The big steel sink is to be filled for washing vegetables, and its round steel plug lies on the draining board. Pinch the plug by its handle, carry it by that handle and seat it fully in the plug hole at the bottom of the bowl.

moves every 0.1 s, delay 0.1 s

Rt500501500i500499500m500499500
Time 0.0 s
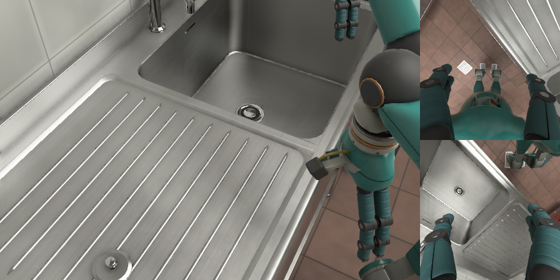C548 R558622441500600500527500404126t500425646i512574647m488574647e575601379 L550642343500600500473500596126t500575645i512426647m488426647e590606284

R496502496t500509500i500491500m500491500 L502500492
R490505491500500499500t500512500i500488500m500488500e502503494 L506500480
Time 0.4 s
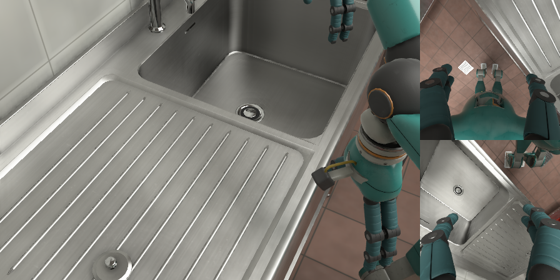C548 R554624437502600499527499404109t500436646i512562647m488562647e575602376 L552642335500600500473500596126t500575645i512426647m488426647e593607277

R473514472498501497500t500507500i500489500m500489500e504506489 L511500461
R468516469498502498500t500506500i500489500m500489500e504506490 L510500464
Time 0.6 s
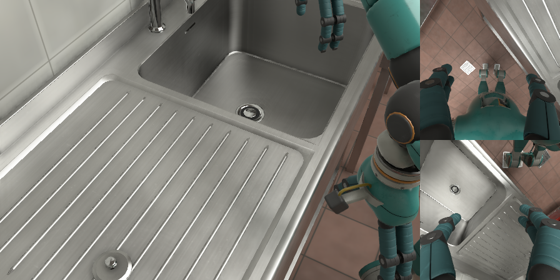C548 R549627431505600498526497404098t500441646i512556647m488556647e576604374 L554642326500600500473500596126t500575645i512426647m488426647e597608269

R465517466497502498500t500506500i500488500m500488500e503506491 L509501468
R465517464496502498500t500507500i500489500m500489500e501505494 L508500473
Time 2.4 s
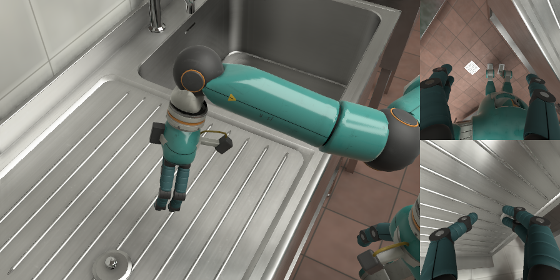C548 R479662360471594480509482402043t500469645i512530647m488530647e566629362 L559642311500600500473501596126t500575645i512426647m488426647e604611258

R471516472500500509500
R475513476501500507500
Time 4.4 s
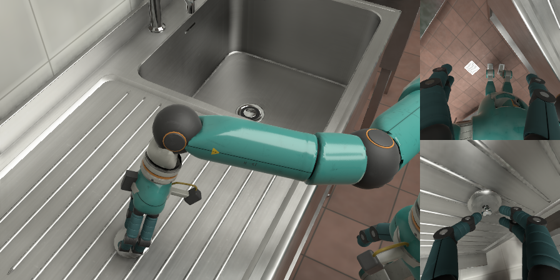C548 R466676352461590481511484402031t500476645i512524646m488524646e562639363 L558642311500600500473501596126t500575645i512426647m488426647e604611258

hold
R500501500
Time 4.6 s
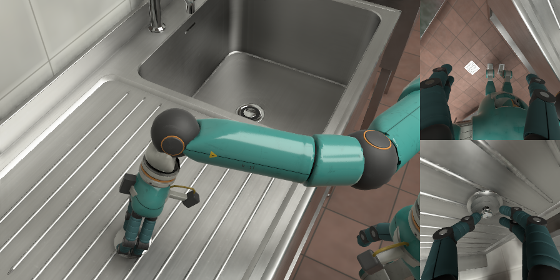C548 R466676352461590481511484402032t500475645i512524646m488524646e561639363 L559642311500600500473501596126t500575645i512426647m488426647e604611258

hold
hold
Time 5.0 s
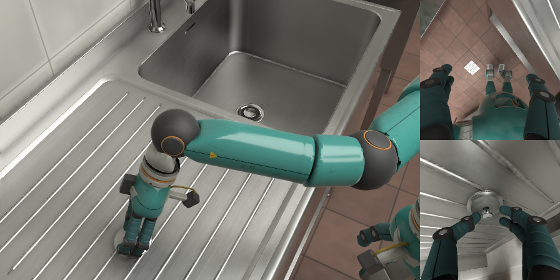C548 R467676353461590481511484402032t500475645i512524646m488524646e562639362 L559642311500600500473501596126t500575645i512426647m488426647e604611258

Rt500507498i500494499m500494499
Rt500510497i500492498m500492498
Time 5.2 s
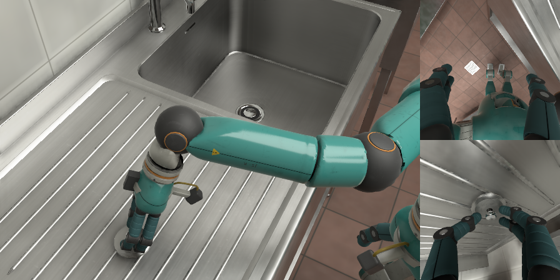C548 R468676354461590481511484402026t500478644i512522646m488522646e563639361 L559642311500600500473501596126t500575645i512426647m488426647e604611258

R500500500t500509498i500493499m500493499
Rt500501502i500498501m500498501
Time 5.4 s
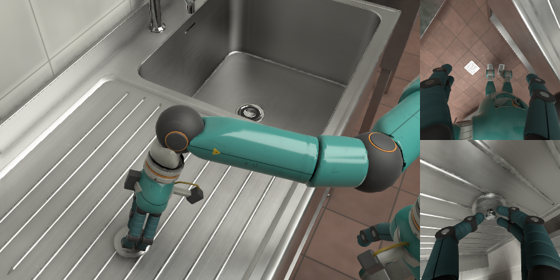C548 R468677354461590481511484402016t500484643i512517645m488517645e563639361 L559642311500600500473501596126t500575645i512426647m488426647e604611258

Rt500499503i500499502m500502502
Rt500494502i500498501m500504501
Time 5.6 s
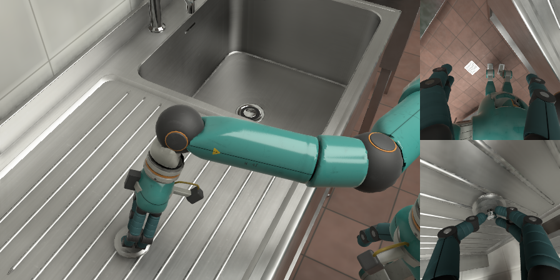C548 R468676354461590481511484402017t500483645i512517646m488518646e563639361 L559642311500600500473501596126t500575645i512426647m488426647e604611258

Ri500496501
Ri500495500m500502500
Ri500495500
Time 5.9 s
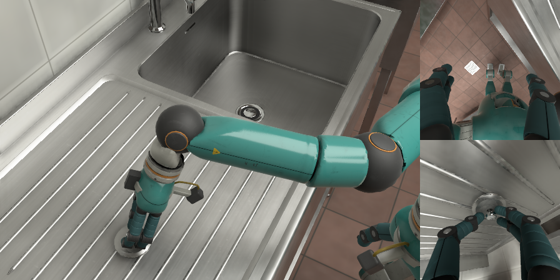C548 R468676354461590481511484402021t500480645i512515647m488520646e563639361 L559642311500600500473501596126t500575645i512426647m488426647e604611258

Ri500494499
Ri500494500
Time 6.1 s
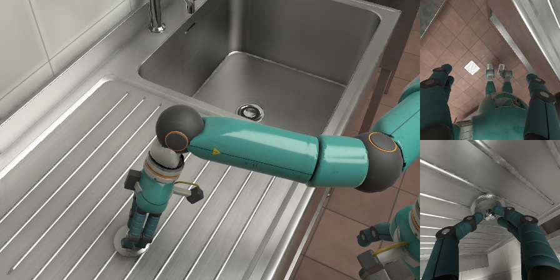C548 R468676354461590481511484402020t500479645i512512647m488521646e563639361 L559642311500600500473501596126t500575645i512426647m488426647e604611258

Ri500495500
Ri500499500
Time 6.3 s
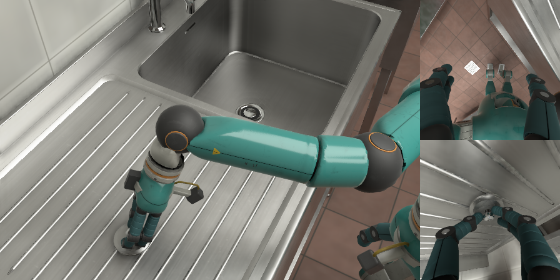C548 R468676354461590481511484402019t500479645i512509647m488521646e563639361 L559642311500600500473501596126t500575645i512426647m488426647e604611258

Rt500504499i500498498m500497499
Rt500505498i500498498m500496499
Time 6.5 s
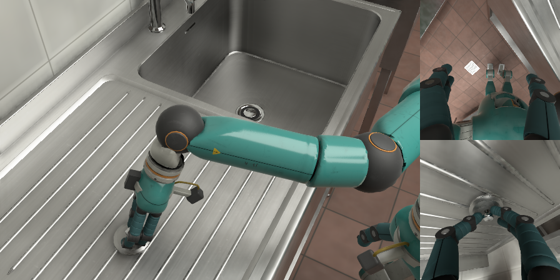C548 R468676354461590481511484402019t500479645i512509647m488520646e563639361 L559642311500600500473501596126t500575645i512426647m488426647e604611258

R500499500
R501493502t500504499i500497499
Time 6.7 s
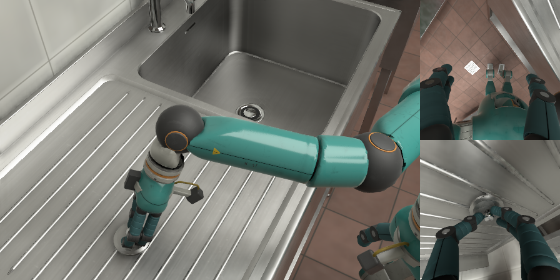C548 R468676354461590481511484402016t500481644i512509646m488518646e563639361 L559642311500600500473501596126t500575645i512426647m488426647e604611258

R502485505i500496499
R504478510
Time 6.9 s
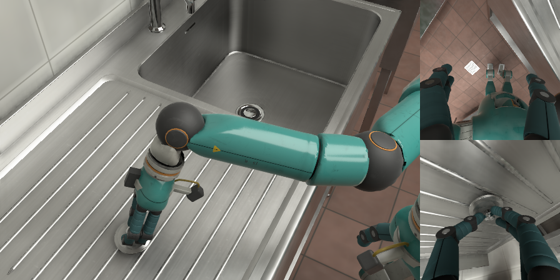C548 R468673355461590481511484402015t500481644i512510646m488517646e563638362 L559642311500600500473501596126t500575645i512426647m488426647e604611258

R506474516i500495498m500499500
R511474526t500503499i500494498
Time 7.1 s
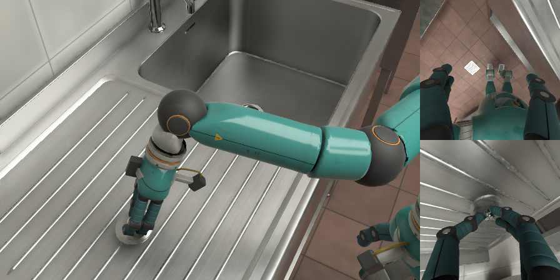C548 R469668358461590481511484402015t500481645i512509647m488517646e563635362 L559642311500600500473501596126t500575645i512426647m488426647e604611258

R516478536t500504499m500498500e510482500
R519485543
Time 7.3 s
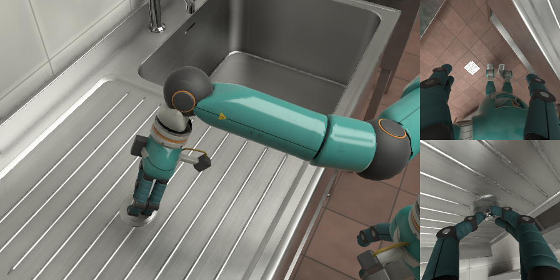C548 R473663366461590481511484402014t500481645i512509647m488516646e566631362 L559642311500600500473501596126t500575645i512426647m488426647e604611258

R520492547500500500500i500494498
R520497548t500505499m500498500
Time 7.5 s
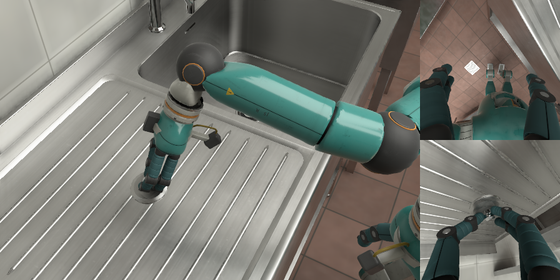C548 R478661377461590480511483402014t500481645i512509647m488515646e567628362 L559642311500600500473501596126t500575645i512426647m488426647e604611258

R520499548t500506498i500492497m500498499
R521500549t500507498m500497499
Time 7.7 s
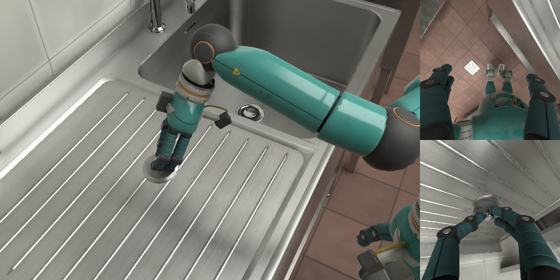C548 R482661387461590480511483402013t500482645i512509647m488515646e567626363 L559642311500600500473500596126t500575645i512426647m488426647e604611258

R521500549501500500500t500508497i500490496m500497498
R521500549t500509497m500497499e496486512
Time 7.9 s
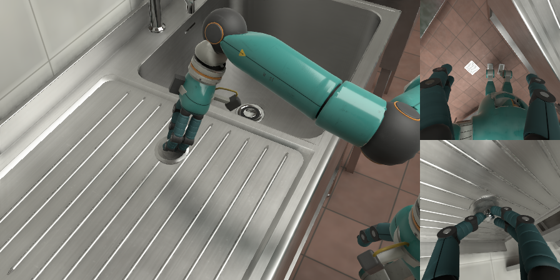C548 R487661398461590480512483402012t500482645i512509647m488514645e567625365 L559642311500600500473500596126t500575645i512426647m488426647e604611258

R520500549t500509497i500489496m500497499
R520499548
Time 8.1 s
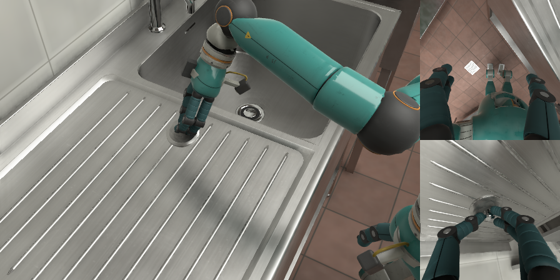C548 R492661409461590480512483402005t500486643i512504645m488513644e566621368 L559642311500600500473500596126t500575645i512426647m488426647e604611258

R521500548i500496499
R521500548t500504500i500498500m500497500
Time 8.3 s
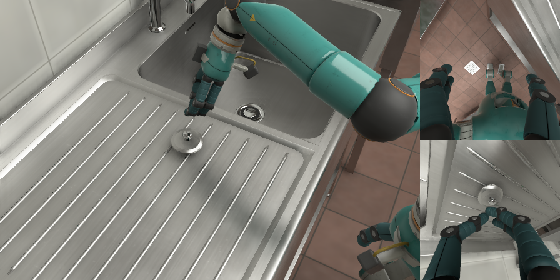C548 R496661419461590480512483402000t500490642i512500644m488511644e563618372 L559642311500600500473500596126t500575645i512426647m488426647e604611258

R520500547501501500500t500496503i500504503m500502502e484498521
R513500530t500498503m500500502e487504513
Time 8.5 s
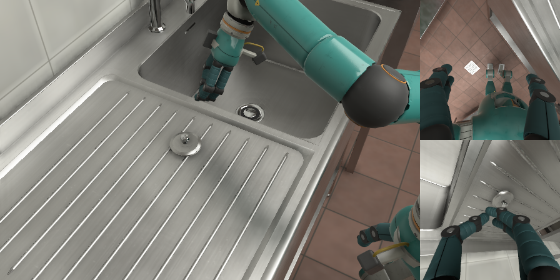C548 R501661430461590480511483402000t500490643i512501645m488511645e560617377 L559642311500600500473500596126t500575645i512426647m488426647e604611258

Rt500500502m500499502
Rt500503501m500497501
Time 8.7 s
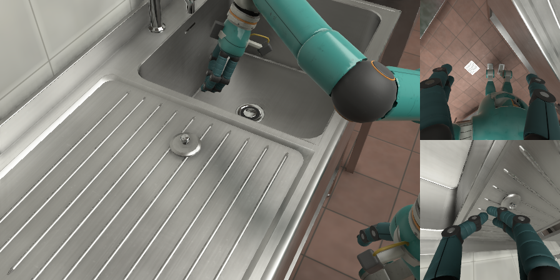C548 R502661432461590481511484402002t500488645i512503646m488511646e559618378 L559642311500600500473501596126t500575645i512426647m488426647e604611258

Rt500504500m500496500
Rt500504500m500495500
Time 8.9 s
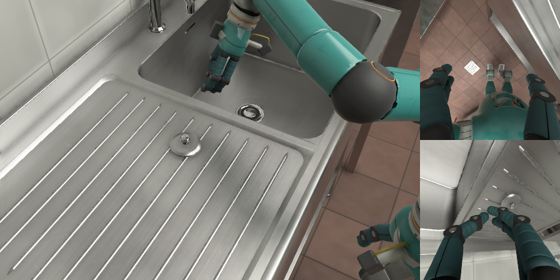C548 R502661432461590481511484402000t500491645i512504646m488509647e559618378 L559642311500600500473501596126t500575645i512426647m488426647e604611258

R499500498t500494500i500510500m500505500
R496501491500500499500t500485500i500519500m500514500
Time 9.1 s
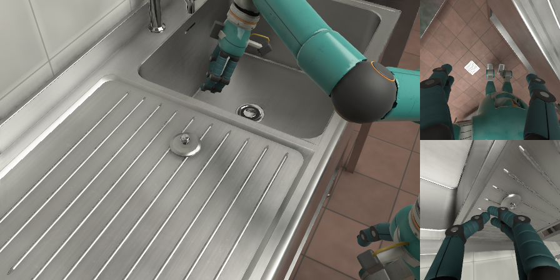C548 R502661432461590481511484402000t500491645i512505647m488508647e559618378 L559642311500600500473501596126t500575645i512426647m488426647e604611258

R492502483501501498500t500478500i500525500m500522500
R488503475502503495500
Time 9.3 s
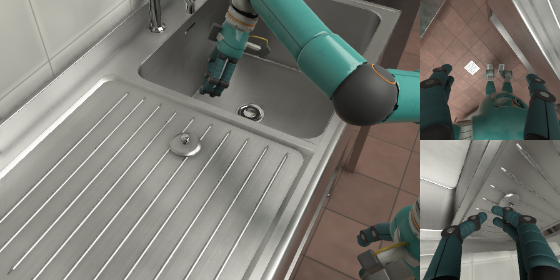C548 R500661428462591482510484402022t500479645i512519647m488519647e559620376 L559642311500600500473501596126t500575645i512426647m488426647e604611258

R486503471503504493500t500490500
R485504470503504493500
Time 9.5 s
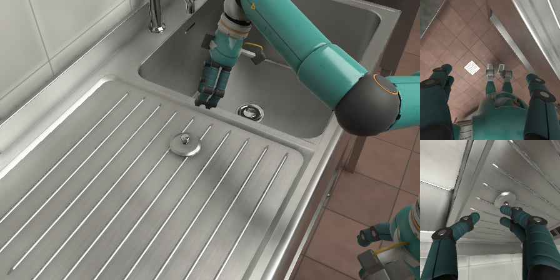C548 R497662422466593485506486401041t500470645i512528647m488528647e560623373 L559642311500600500473501596126t500575645i512426647m488426647e604611258

R487505473503504494500
R490507479501502496500
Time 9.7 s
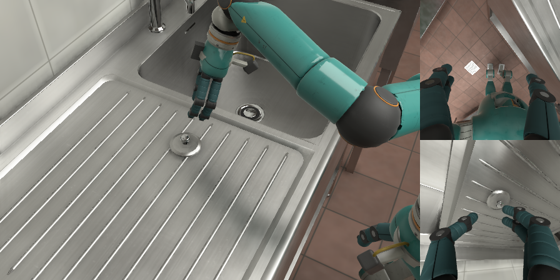C548 R494663416471595489502489401043t500469646i512530647m488530647e560626370 L559642311500600500473501596126t500575645i512426647m488426647e604611259

R492508484500501498500
R496509491
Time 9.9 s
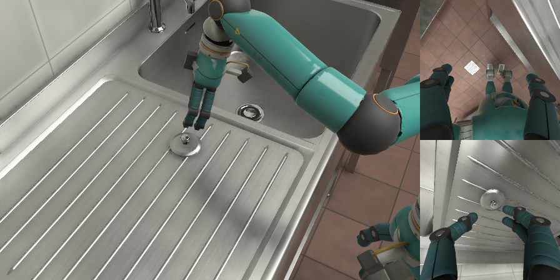C548 R493665413472595489501489401043t500469646i512530647m488530647e560627369 L559642311500600500473501596126t500575645i512426647m488426647e604611258

R498508496
hold
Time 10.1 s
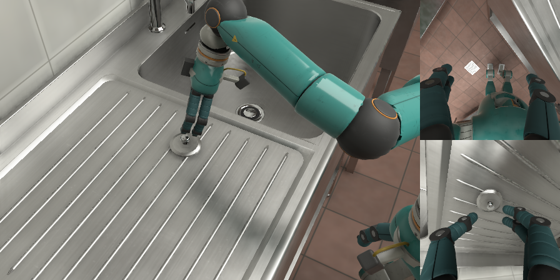C548 R492667412472595489501489401043t500469646i512530647m488530647e560629368 L559642311500600500473501596126t500575645i512426647m488426647e604611258

hold
hold
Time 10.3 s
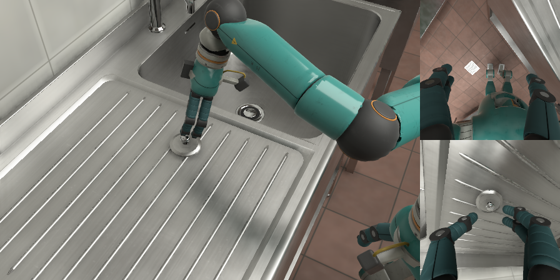C548 R492667412472595489501489401043t500469646i512530647m488530647e560629368 L559642311500600500473501596126t500575645i512426647m488426647e604611258

R498508500t500505500i500495500m500495500
R496517499
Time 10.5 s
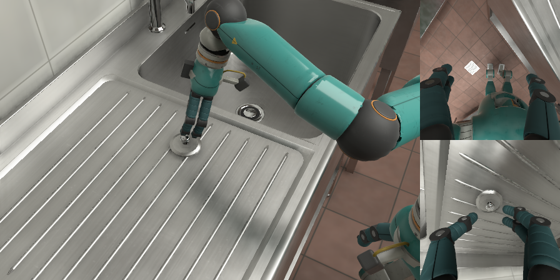C548 R492668412472595489501489401042t500470646i512529647m488529647e560629368 L559642311500600500473501596126t500575645i512426647m488426647e604611258

R494521498t500502500i500499500m500499500
R494520499t500504499i500497499m500497499
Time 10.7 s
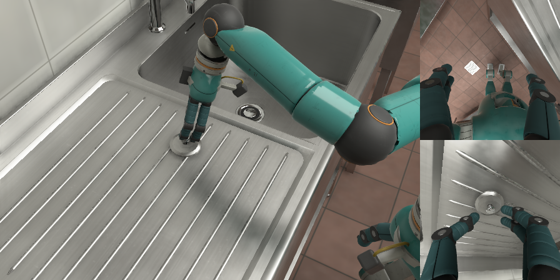C548 R490673411472595489501489401036t500473645i512526647m488526647e559632368 L559642311500600500473501596126t500575645i512426647m488426647e604611258

R496515499t500501500i500499500m500499500
R498510499t500505499i500496499m500496499
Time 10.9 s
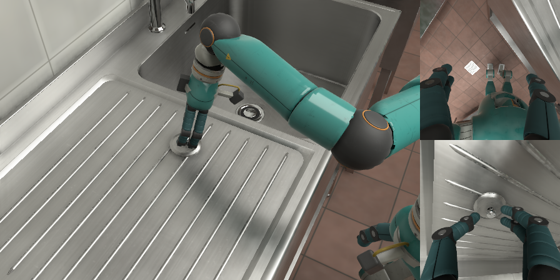C548 R490676411472595489501489401034t500475645i512526646m488525646e559634367 L559642311500600500473501596126t500575645i512426647m488426647e604611258

R499505499t500507498i500494499m500494499
Rt500499500i500499500m500500501
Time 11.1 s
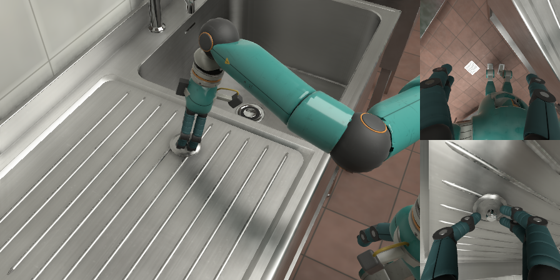C548 R489677411472595489501489401029t500477645i512523646m488523646e559635367 L559642311500600500473501596126t500575645i512426647m488426647e604611258

Rt500497501i500501501
Rt500495502m500503501
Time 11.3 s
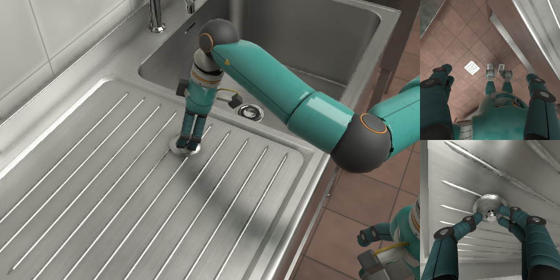C548 R489677411472595489501489401028t500478644i512523646m488523647e559635367 L559642311500600500473501596126t500575645i512426647m488426647e604611258

Rt500497502m500499500
R499500500t500501500i500498499m500496499
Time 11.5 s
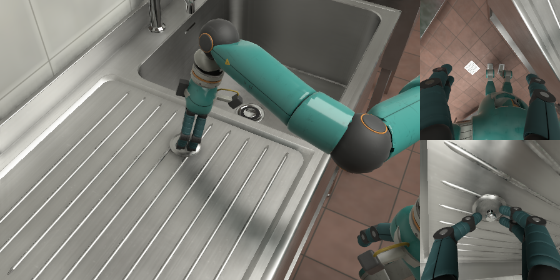C548 R489677411472595489501489401030t500477645i512524647m488524647e559635367 L559642311500600500473500596126t500575645i512426647m488426647e604611258

Rt500506498i500494498m500493498
R499500500t500509497i500492498m500491498
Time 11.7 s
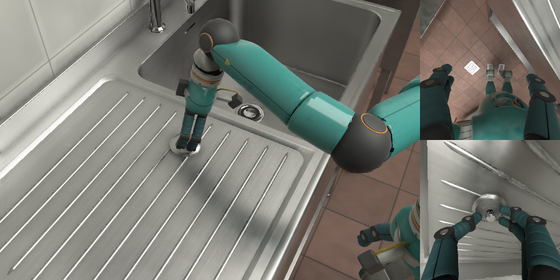C548 R489677411472595489501489401026t500478645i512522646m488521646e559635367 L559642311500600500473501596126t500575645i512426647m488426647e604611258

Rt500509497i500493498m500493498
Rt500506499i500494499m500494499
